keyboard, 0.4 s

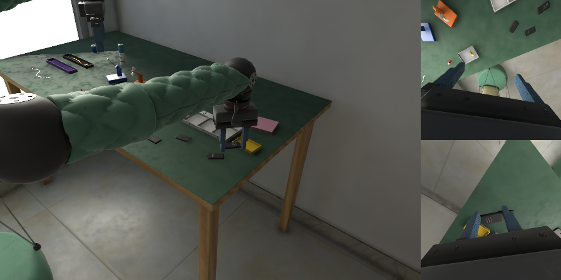R 74 526 734, 0 100 0, -98 0 -19, 48. L -331 326 997, 0 100 0, 22 0 -97, 110. Camera 1358, 1 57 82, 100 -2 0

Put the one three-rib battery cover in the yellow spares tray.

R> d17 w34 e16 x4
